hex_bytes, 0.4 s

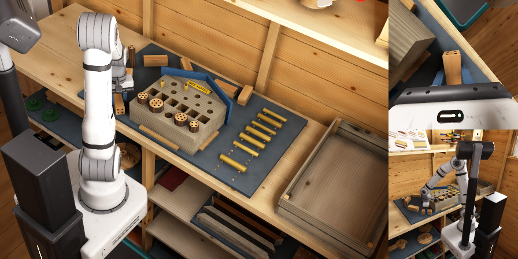R -190 1137 1226, 0 100 0, -96 0 -28, 34. Base. Camera 2049, 6 71 70, 100 -9 0

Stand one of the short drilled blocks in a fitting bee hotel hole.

79481873B80080479DFFF800800800
